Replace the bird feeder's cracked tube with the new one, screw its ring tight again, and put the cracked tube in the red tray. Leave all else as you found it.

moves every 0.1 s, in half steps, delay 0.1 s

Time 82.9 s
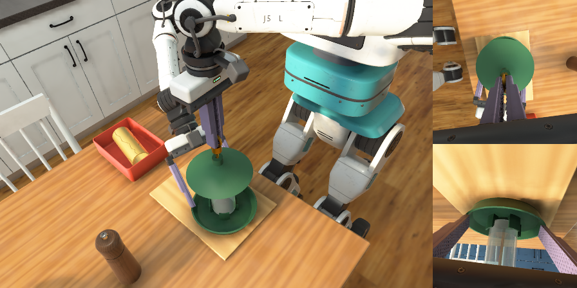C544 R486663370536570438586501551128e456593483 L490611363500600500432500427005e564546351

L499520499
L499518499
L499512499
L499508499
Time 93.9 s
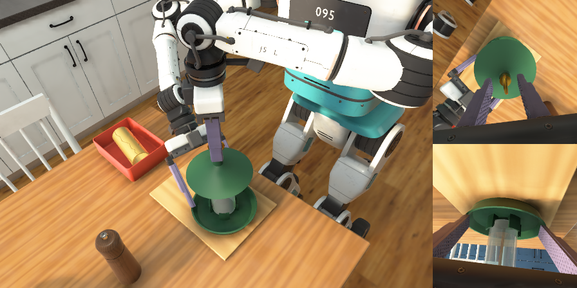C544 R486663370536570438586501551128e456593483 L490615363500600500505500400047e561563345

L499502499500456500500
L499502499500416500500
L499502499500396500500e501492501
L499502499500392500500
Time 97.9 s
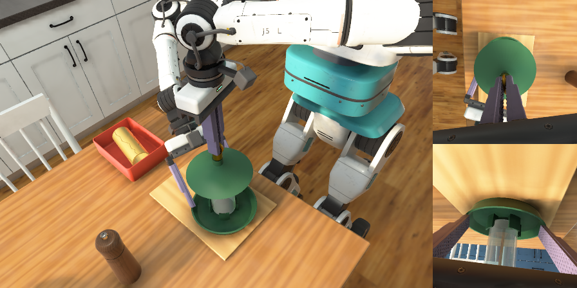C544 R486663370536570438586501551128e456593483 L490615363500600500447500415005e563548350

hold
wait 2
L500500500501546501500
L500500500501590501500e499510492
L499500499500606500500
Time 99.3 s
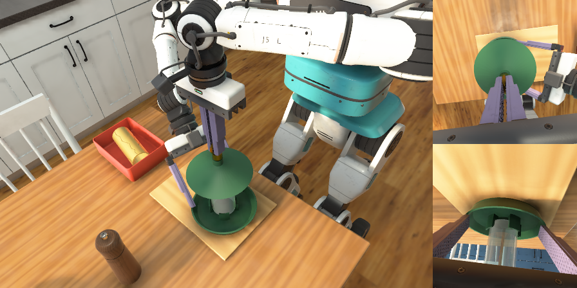C544 R486663370536570438586501551128e456593483 L490616363500600500442500581005e563555346

L497500500500608500500
L497502500500608500500
L497502500500608500500e496510499
L497502500500608500500
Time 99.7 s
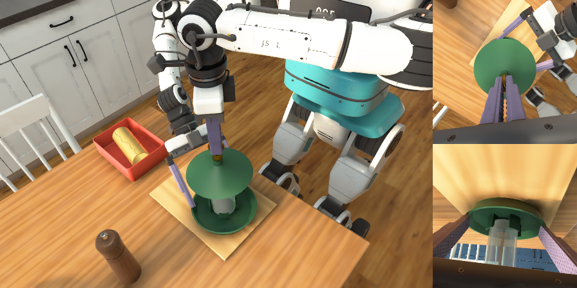C544 R486663370536570438586501551128e456593483 L490616363500600500519500598005e562557345

L497502500500608500500
L497502500500608500500e497506500
L497502500500608500500
L499502501500608500500
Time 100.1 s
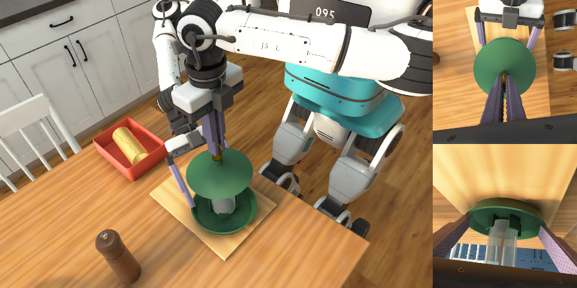C544 R486663370536570438586501551128e456593483 L490616363500600500584500554005e562559345

L499502501500608500500e497506500
L499502501500608500500
L499502501500608500500
L499502501500608500500
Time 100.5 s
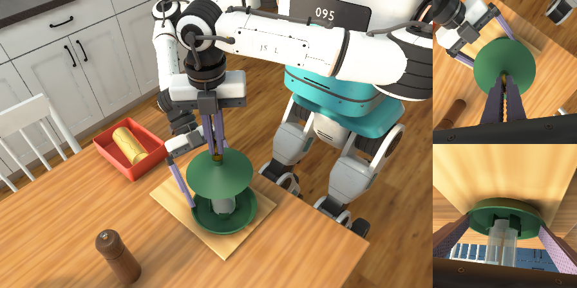C544 R486663370536570438586501551128e456593483 L490616363500600500597500477005e561561345

L499502501500608500500e500500500
L499502501500608500500
L499502501500608500500
L500502500500608500500
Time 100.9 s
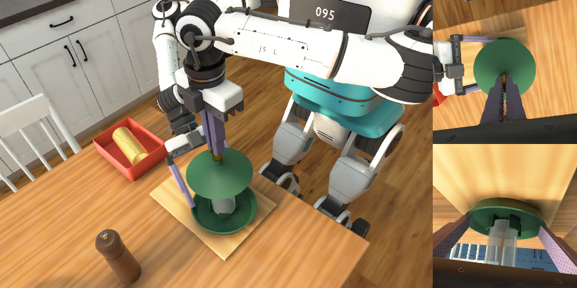C544 R486663370536570438586501551128e456593483 L490616363500600500550500414005e561562345

L500502500500600500540
L500502500500562500540e501500499
L500502500500524500540
L500502500500504500540
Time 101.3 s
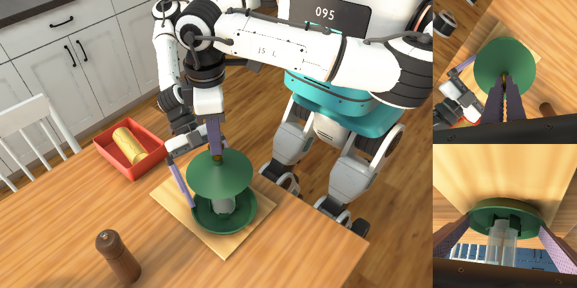C544 R486663370536570438586501551128e456593483 L490616363500600500504500400018e561563345

L499502499500500500529
hold
L499500499500492500500
L499500499500454500500
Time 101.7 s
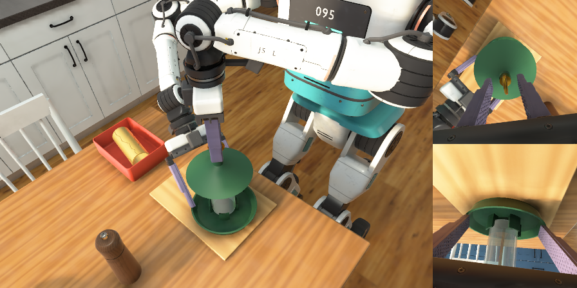C544 R486663370536570438586501551128e456593483 L490616363500600500506500400047e561563345

L499500499500414500500
L499502499500396500500e506492500
L499502499500392500500
L499500499500392500500
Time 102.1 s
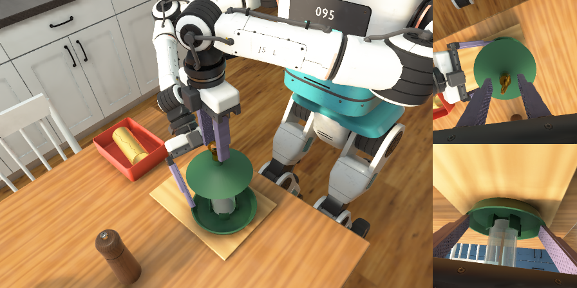C544 R486663370536570438586501551128e456593483 L490616363500600500570500428047e561562345

L499502499500392500500e503492500
L500502500500392500500
L500500500500392500500
L499500499500392500500e503490503
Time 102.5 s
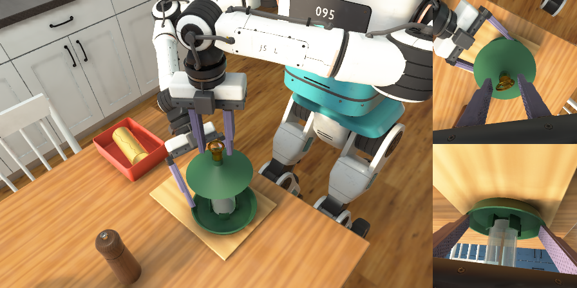C544 R486663370536570438586501551128e456593483 L490616363500600500600500502047e562561345

L499500499500394500500
L499502499500394500500
L499502499500392500500e501492501
L500502500501392499500
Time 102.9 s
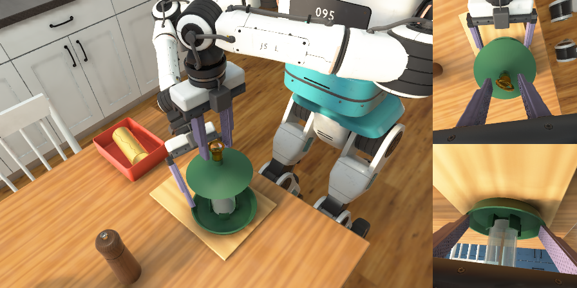C544 R486663370536570438586501551128e456593483 L490616363500600499568501573047e562559345

L500500500501392499500e503488503
L499502499500392500500
L499500499500392500500
L500502500500394500500e503490503
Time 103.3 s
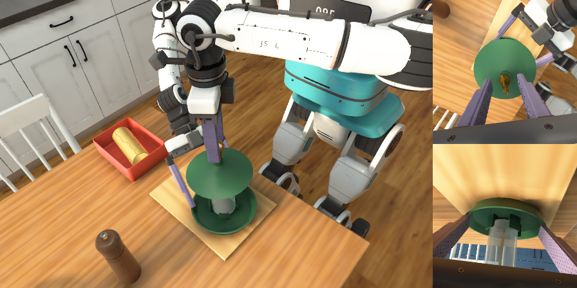C544 R486663370536570438586501551128e456593483 L490616363500600500493500600047e562557346

L499502499500394500500
L499500499500392500500e503486505
L499500499501392501500
L499500499501392501500
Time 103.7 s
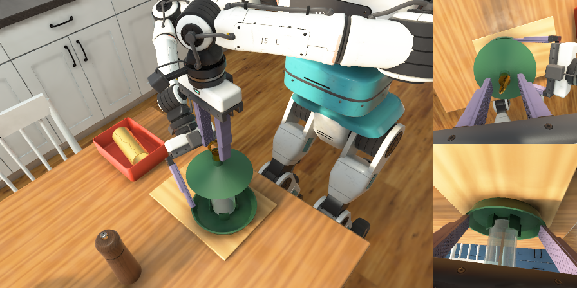C544 R486663370536569438586501551128e456593483 L490616363500600499423500564047e563554346

L501502499501392499500e502486504
L499502499501392499500
L497500500500394500500
L499502499500394500500e505484507
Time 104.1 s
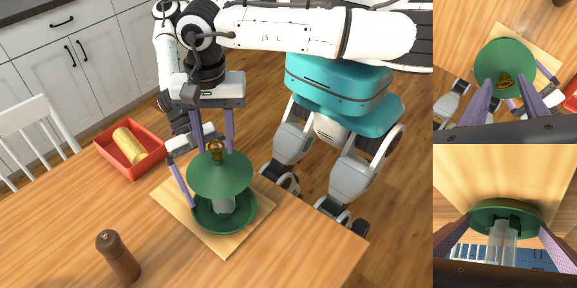C544 R486663370536570438586501551128e456593483 L490616363500600500401500489047e563552347

L499502499500392500500
L499500499500392500500
L500500497500400500500e503486505
L500500500500438500500
